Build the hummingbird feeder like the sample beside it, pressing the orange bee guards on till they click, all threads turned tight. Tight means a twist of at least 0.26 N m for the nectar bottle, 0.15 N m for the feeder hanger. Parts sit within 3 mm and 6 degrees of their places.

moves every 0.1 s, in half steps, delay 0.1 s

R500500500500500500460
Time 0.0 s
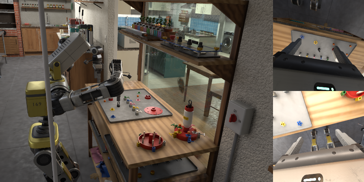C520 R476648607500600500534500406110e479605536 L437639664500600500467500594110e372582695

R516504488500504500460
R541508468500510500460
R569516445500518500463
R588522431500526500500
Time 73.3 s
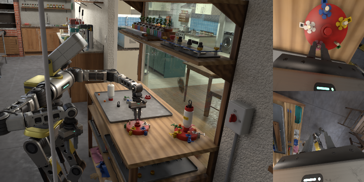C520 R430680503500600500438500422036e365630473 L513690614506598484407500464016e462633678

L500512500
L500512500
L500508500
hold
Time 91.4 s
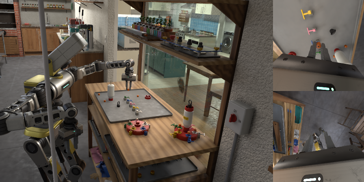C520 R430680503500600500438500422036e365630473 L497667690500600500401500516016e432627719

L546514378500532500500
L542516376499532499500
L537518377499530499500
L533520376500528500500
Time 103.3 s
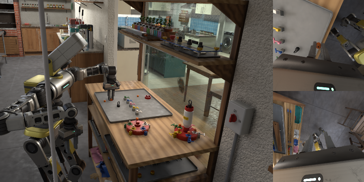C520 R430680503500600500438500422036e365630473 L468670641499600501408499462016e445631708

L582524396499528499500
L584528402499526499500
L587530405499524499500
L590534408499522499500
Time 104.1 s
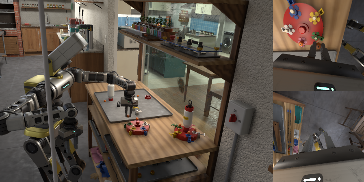C520 R430680503500600500438500422036e365630473 L498682606499600501400499491016e464635670

hold
L501502501
hold
hold
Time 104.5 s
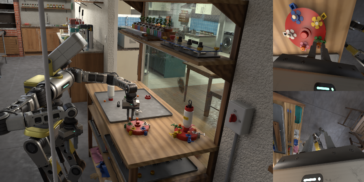C520 R430680503500600500438500422036e365630473 L501685605499600500400499492016e464636667

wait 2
L500502500
L500506500
L501512499
L501512499
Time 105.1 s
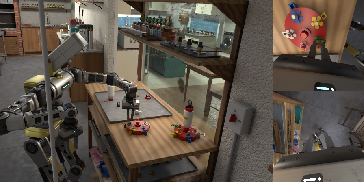C520 R430680503500600500438500422036e365630473 L501686605499600500400499492016e464637667

L500512500
L499512501
L501512501
L501512501
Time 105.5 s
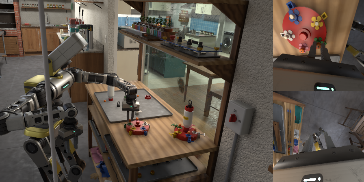C520 R430680503500600500438500422036e365630473 L501688605499600500400499492016e464638667

L500510500
hold
hold
L500512500
L500520500
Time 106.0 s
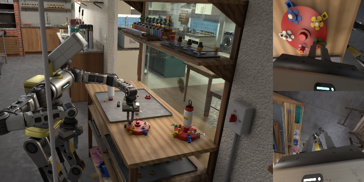C520 R430680503500600500438500422036e365630473 L501690605500600500400500492016e464639667

L500530500
L500538500
L500538500
L500534500
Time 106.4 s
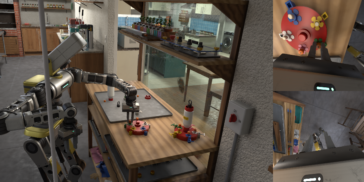C520 R430680503500600500438500422036e365630473 L501690605500600500400500492016e464639667

L500516500
L500500500
L500496500
hold
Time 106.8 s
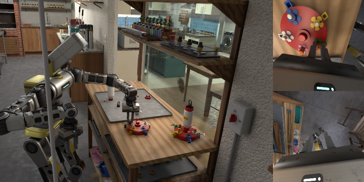C520 R430680503500600500438500422036e365630473 L501690605500600500400500492016e464639667

hold
hold
L500498500500500500511
hold
hold
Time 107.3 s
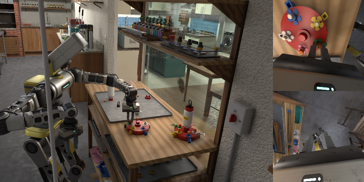C520 R430680503500600500438500422036e365630473 L501690605499600500400499492027e464639667

hold
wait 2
L497470511500496500500
L491442529501490499500
L482440570502480496500
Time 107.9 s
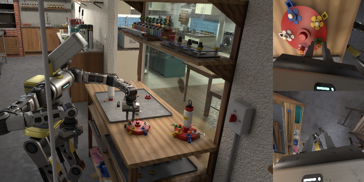C520 R430680503500600500438500422036e365630473 L500686606500600500401500490027e464636670

L474458605502472496503
L474474626500464494500
L476484632502460493500
L481492634502454493500
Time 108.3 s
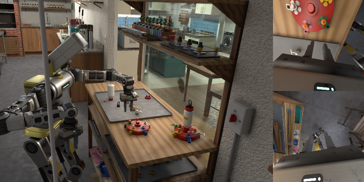C520 R430680503500600500438500422036e365630473 L496677629504600501405504468030e456634693

L483498634502452493500
L490502635500450492500
L495502634499448490500
L502504633496446490500
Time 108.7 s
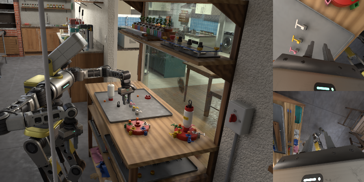C520 R430680503500600500438500422036e365630473 L493677657510599504423510437030e440634713

L508506633496444490500
L513510634498444489500
L517510633496444487500
L522512631494446487500
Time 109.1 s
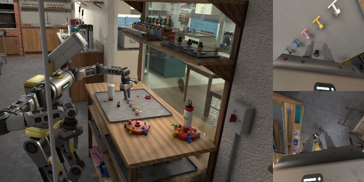C520 R430680503500600500438500422036e365630473 L495678686516599506456512411030e425633723

L528512629494448487500
L533516629494450487500
L538516628494452487500
L540518625492454488500e507500499
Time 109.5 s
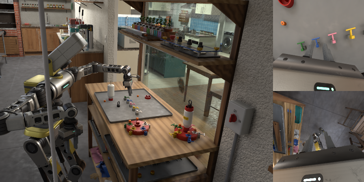C520 R430680503500600500438500422036e365630473 L500681710522597507490510401030e419632726

L545522621493458490500e522498491
L550524612493466490500e541504482
L550526603495472491500e552514471
L543532583496478493500
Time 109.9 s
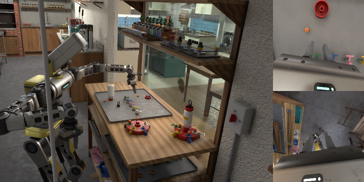C520 R430680503500600500438500422036e365630473 L511686739527596509524502403030e426634722

L531538558497484494500
L520528531500492497500
L511512509
hold
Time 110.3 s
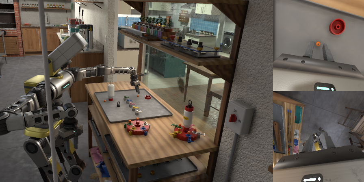C520 R430680503500600500438500422036e365630473 L516692751529595510534500406030e434636717

hold
hold
L500500500
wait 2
L501512499
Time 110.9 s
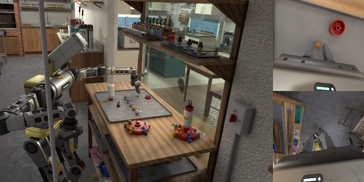C520 R430680503500600500438500422036e365630473 L517692750529595510533500406030e434636717

L501524499
L501532499
L500530500
L500522500
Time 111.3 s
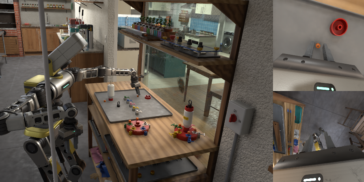C520 R430680503500600500438500422036e365630473 L517697750529595510533500406030e435638716

L500512500
L500506500
hold
hold
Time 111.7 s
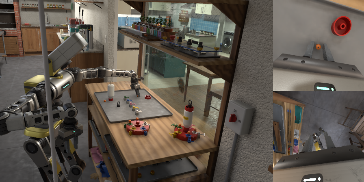C520 R430680503500600500438500422036e365630473 L517700750529595510533500406030e435639716

L500500500500500500478
hold
hold
hold
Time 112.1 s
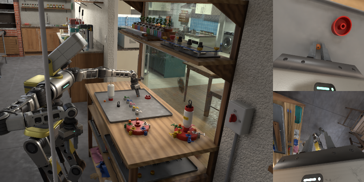C520 R430680503500600500438500422036e365630473 L517700750529595510533500406016e435639716

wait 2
L500476482500502500500
L498452459500508500500
L495448423500516503500
L495458394500522506500
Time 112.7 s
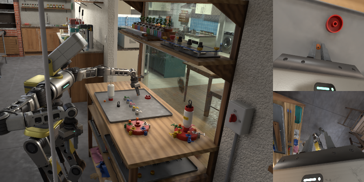C520 R430680503500600500438500422036e365630473 L516692742529595509528501404016e430636720

L495470375500528506500
L492476372500532506500
L492480372498534507500
L495482369498538507500
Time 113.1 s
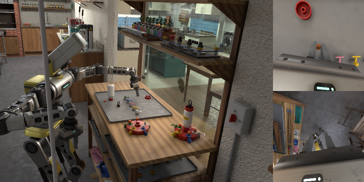C520 R430680503500600500438500422036e365630473 L515686715526596503506502400016e428635721

L495484367500540506500
L494486368498540504500
L492488369498542504500e534496478
L494488371498544504500
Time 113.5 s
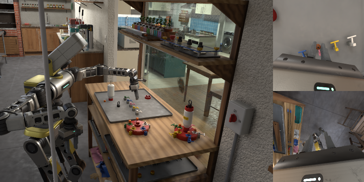C520 R430680503500600500438500422036e365630473 L513683687523597496476501403016e434635717

L492488369497544503500
L492492369496544501500
L494492371496544501500
L495492369497544500500
